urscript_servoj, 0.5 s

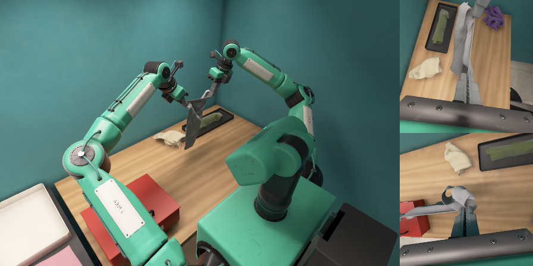R joints 116 58 -81 94 109 -102 41, 574 -338 342, 21 21 -96, 4 -98 -21, 3. L joints 110 6 -78 73 117 -75 -19, 578 -174 347, -1 -58 -82, -100 1 0, 2. Torso joints 544. Base. Camera -63 374 841, 56 -56 -61, -69 -72 3
servoj([2.0244, 1.0131, -1.4154, 1.6400, 1.9012, -1.7798, 0.7182]) # right
rq_move(249) # right
servoj([1.9240, 0.1058, -1.3655, 1.2671, 2.0467, -1.3114, -0.3263]) # left
rq_move(251) # left
set_torso([0.544])
set_base([0.000, 0.000, 0.0000])

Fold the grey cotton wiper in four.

servoj([2.0268, 1.0127, -1.4175, 1.6410, 1.8948, -1.7850, 0.7197]) # right
rq_move(248) # right
servoj([1.9239, 0.1115, -1.3659, 1.2722, 2.0450, -1.3096, -0.3223]) # left
rq_move(249) # left
set_base([0.000, 0.000, -0.0001])
